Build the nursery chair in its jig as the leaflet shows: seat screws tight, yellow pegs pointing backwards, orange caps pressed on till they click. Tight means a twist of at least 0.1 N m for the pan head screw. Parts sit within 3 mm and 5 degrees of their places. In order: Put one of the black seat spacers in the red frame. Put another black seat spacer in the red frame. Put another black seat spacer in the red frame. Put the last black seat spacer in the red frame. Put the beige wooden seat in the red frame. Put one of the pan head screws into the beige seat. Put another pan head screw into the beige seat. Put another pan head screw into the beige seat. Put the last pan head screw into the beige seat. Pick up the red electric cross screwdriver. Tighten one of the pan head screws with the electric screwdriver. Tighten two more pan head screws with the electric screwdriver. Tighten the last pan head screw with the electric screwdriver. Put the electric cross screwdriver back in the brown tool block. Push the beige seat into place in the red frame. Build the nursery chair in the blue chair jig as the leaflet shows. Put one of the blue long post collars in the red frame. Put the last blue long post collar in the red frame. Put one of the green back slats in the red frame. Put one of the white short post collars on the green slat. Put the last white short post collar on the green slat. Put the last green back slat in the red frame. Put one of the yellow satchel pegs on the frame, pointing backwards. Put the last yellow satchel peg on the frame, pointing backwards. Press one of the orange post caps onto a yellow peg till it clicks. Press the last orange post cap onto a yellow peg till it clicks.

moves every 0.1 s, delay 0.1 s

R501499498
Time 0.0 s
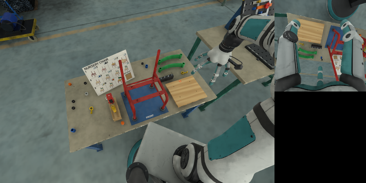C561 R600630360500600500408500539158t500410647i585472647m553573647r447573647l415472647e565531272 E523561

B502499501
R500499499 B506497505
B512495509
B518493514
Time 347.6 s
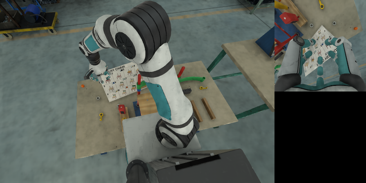C562 R441665367500600498483502599054t500465647i533490647m520528647r480528647l467489647e502543311 E488562

R473539499500503501500i501500500r500501500
R472540499500503501500
R472541499501503501500
R474542499501504501500
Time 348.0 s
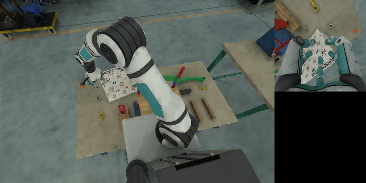C562 R429682366500600498487502599054t500465647i533489647m520529647r480528647l467489647e490555317 E488562

R475542499501504500500t500499500m501500500r499500500l499500500
R476543500501503500500
R477544501501503501500
R479545502500503501500
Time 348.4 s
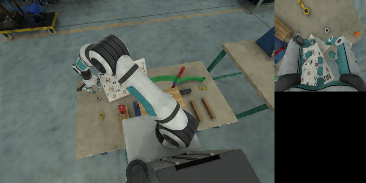C562 R417701367501600499493501600055t500465647i534489647m521528647r479529647l467489647e479571322 E488562

R483546502500503501500
R489547503501503501500
R494548504501502501500
R497546505501502501500
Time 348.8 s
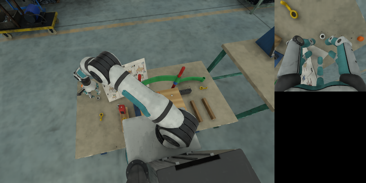C562 R410722368501600500497500600055t500464647i534489647m521528647r479529647l466489647e471590325 E488562

R499542505501502501500
R500531504
R501521502500501501500
R501509501
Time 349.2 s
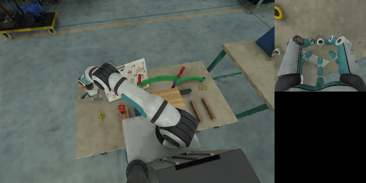C562 R408740370501600500500500600055t500464647i534489647m521529647r479529647l466489647e469607327 E488562

R501502500
hold
hold
R501506499t500502500i498500500m499499500r501499500l502500500
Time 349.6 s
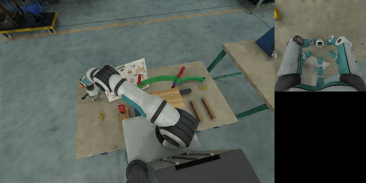C562 R408743371500600500500500600055t500464647i534489647m521529647r479529647l466489647e469610327 E488562

R501514499t500502499i497501499m498498499r502498499l503501499
R501520498t500506498i492502497m495494497r505494497l508502497
R501520499t500503500i498501500m498498500r502498500l503501500
R501516499t500503501i497501501m498498501r502498501l503501501
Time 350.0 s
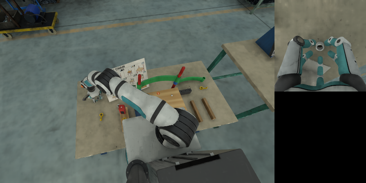C562 R408750370500600500500500600047t500468646i529491645m518525645r482525645l471491645e469615327 E488562

R501510500t500503501m499499502r501499502l502501502
R501504499t500504500i496501500m498497500r502497500l504501500
Rt500502500i498500500m499498500r501498500l501500500
Rt500504499i494502498m497495498r503495498l506502498
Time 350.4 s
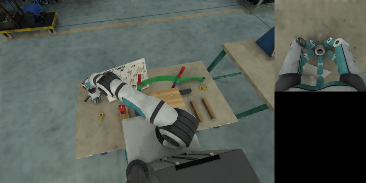C562 R408754370500600500500500600042t500472647i527491646m517524647r483524647l473491647e469621327 E488562

Rt500501500i499500500m499499500r500499500l502501500
Rt500504500i497501500m498497500r502497500l505502500
Rt500504501i497501501m498498501r502498501
Rt500504500m498497500r502497500l504501500
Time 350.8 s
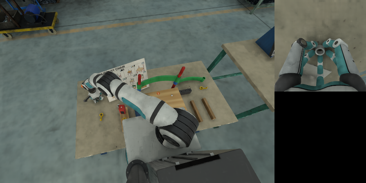C562 R408754370500600500500500600036t500475646i524492646m515521646r484521646l477493647e469621327 E488562

Rt500505500i496501500m497496500r503496500l505501500
Rt500505500i495502500m497496500r503496500l505501500
Rt500505500i495502500m497496500l505502500
Rt500501500i499500500m500500499r503496500l501500500
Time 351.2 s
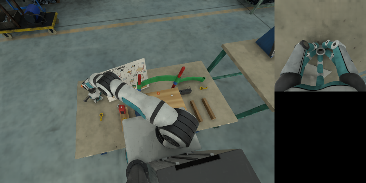C562 R408754370500600500500500600026t500480647i520493647m513518647r487517647l481494647e469621327 E488562

Rt500503498i496501498m498496498r502497498l504501498
Rt500507496i490503495m494491495r506492495l510503494
Rt500511494i485505491m490487492r508488492l515505491
Rt500511494i484505491m490487492r509488492l516505491
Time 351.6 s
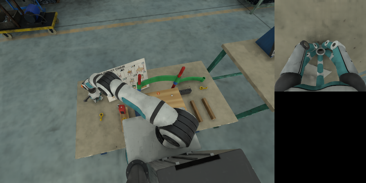C562 R408754370500600500500500600024t500481647i519494647m512517646r488516646l482494647e469621327 E488562

hold
hold
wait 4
R502491499
R503483498
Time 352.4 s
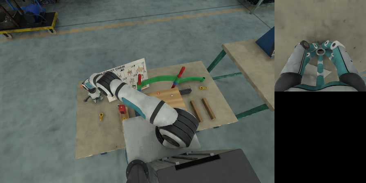C562 R408754370500600500500500600023t500482646i519494646m512516646r489516646l483494646e469621327 E488562

R506472495
R509463491
R512455488
R515452486
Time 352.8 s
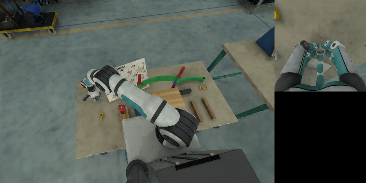C562 R410743368500600500500500600023t500482646i519494646m512516646r489516646l483494646e469607327 E488562

R519451487
R522452489
R526453490
R528454491
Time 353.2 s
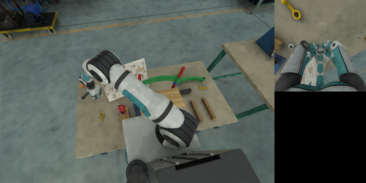C562 R417723363499600501500499600023t500482646i519494646m512516646r489516646l483494646e473583324 E488562

R529455492
R530456492
R532456493
R533457493
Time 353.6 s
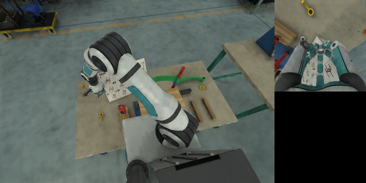C562 R429703360499600500500500600023t500482646i519494646m512516646r489516646l483494646e483563319 E488562

R533457494
R533458494
R534458494
R534458495
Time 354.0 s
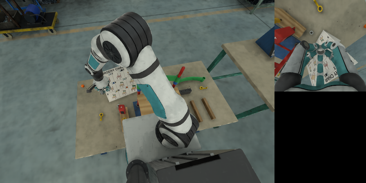C562 R443685357499600500500500600023t500482646i519494646m512517646r489516646l483494646e497547313 E488562

R534458495
R534459495t500510495i485506492r508488492l515504492
R534459494
R535458495
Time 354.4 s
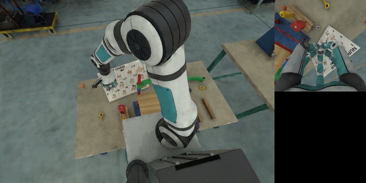C562 R457667355499600500500500600023t500482646i519494646m512517646r488516646l483494646e512535303 E488562

R535458495
R534458495
R534459495
R534459495
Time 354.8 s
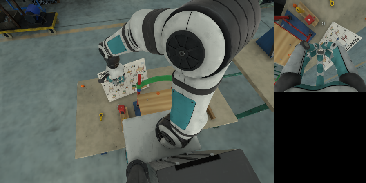C562 R472650353499600500500500600023t500482646i519494646m512517646r488515646l483494646e528528290 E488562

R533460495
R530464495
R523472497
R516481498
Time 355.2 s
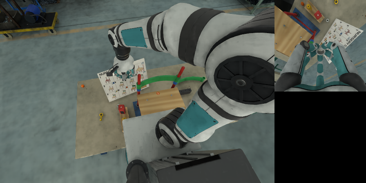C562 R485633351499600500500500600023t500482646i519494646m512517646r488515646l483494646e540526276 E488562

R508490500
hold
R501499501
hold
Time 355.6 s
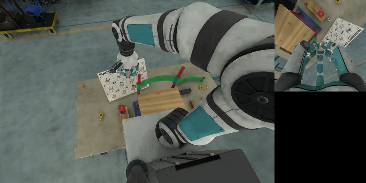C562 R489628350500600500500500600023t500482646i519494646m512517646r488515646l483494646e543526273 E488562

hold
Ri485505491m491486491r510489492
hold
R502500500
hold
